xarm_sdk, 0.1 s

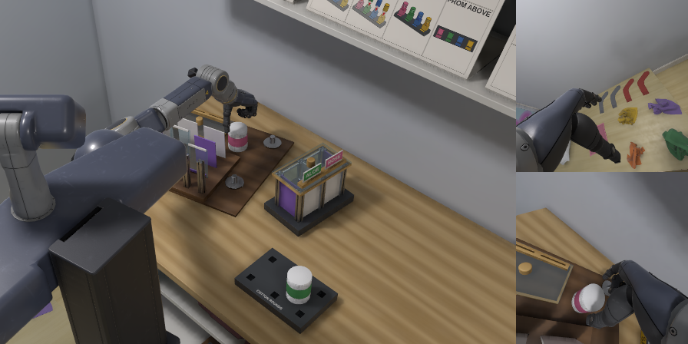R 196 -847 102, 0 0 -100, -16 -99 0, 53, tips 15 0 125, 15 93 125, 6 43 74, -10 40 66, -21 39 59. L 544 -43 337, 0 0 -100, -100 0 0, 96, tips 15 12 123, 21 -106 124, 4 -106 125, -13 -107 122, -28 -104 102. Base. Camera -668 465 1292, 39 -64 -66, -85 -53 1
right.set_servo_cartesian([196.4, -846.7, 101.7, -179.9, 0.3, -9.4])
right.set_gripper_position(468)
right.move_thumb(15.0, 0.4, 124.5)
right.move_index(14.8, 93.4, 125.4)
right.move_middle(6.4, 43.2, 74.4)
right.move_ring(-10.1, 40.0, 65.8)
right.move_little(-21.5, 39.0, 59.3)
left.set_servo_cartesian([544.5, -42.6, 337.4, 179.9, 0.1, -90.0])
left.set_gripper_position(850)
left.move_thumb(15.1, 12.0, 123.1)
left.move_index(21.1, -105.7, 124.2)
left.move_middle(4.0, -106.2, 125.3)
left.move_ring(-12.5, -106.9, 121.5)
left.move_little(-28.1, -104.4, 102.2)
base.move(0.0, 0.0, 0.0)

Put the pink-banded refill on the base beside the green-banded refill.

right.set_servo_cartesian([196.4, -846.5, 97.6, -180.0, 0.1, -9.4])
right.set_gripper_position(469)
right.move_thumb(15.2, -0.2, 124.4)
right.move_index(14.8, 93.6, 125.4)
right.move_middle(6.4, 43.2, 74.5)
right.move_ring(-10.1, 39.9, 65.8)
right.move_little(-20.7, 39.1, 58.8)
left.set_servo_cartesian([544.6, -42.8, 337.3, 179.9, 0.1, -90.0])
